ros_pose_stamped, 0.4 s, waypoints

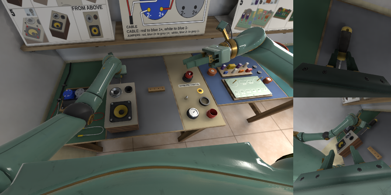R 444 -196 298, -3 94 -34, 86 -15 -49, 50. L 659 133 31, 48 2 -88, 4 -100 0, 26. Base. Head -5 59. Camera 127 -7 596, 51 -4 -86, -9 -100 0
right_pose: {position: {x: 0.4438, y: -0.1956, z: 0.2979}, orientation: {x: -0.708, y: -0.411, z: -0.274, w: 0.504}}
right_gripper: {position: 0.0498}
left_pose: {position: {x: 0.6589, y: 0.1331, z: 0.0312}, orientation: {x: -0.968, y: -0.019, z: -0.249, w: 0.005}}
left_gripper: {position: 0.0257}
base: {forward: 0.0000, left: 0.0000, turn_left: 0.000}
head: {pan: -0.085, tilt: 1.036}

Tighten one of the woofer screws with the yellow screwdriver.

right_pose: {position: {x: 0.3827, y: -0.1598, z: 0.3347}, orientation: {x: -0.666, y: -0.476, z: -0.319, w: 0.477}}
left_pose: {position: {x: 0.6334, y: 0.2193, z: 0.0453}, orientation: {x: -0.965, y: 0.002, z: -0.254, w: -0.065}}
left_gripper: {position: 0.0005}
base: {forward: 0.0001, left: 0.0002, turn_left: 0.000}
